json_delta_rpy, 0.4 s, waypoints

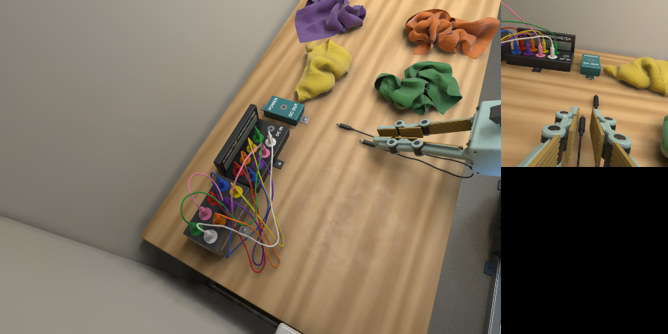R 786 370 50, 87 -2 -50, -2 -100 0, 20. Base. Camera 822 806 615, 34 -36 -87, -87 -47 -14

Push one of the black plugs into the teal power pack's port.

{"arm": {"position": {"x": 13.6, "y": 0.6, "z": -15.4}, "rotation": {"roll": 0.0, "pitch": -0.1, "yaw": 0.5}}, "base": {"forward": 0.0, "left": 0.2, "turn_left": 0.0}}
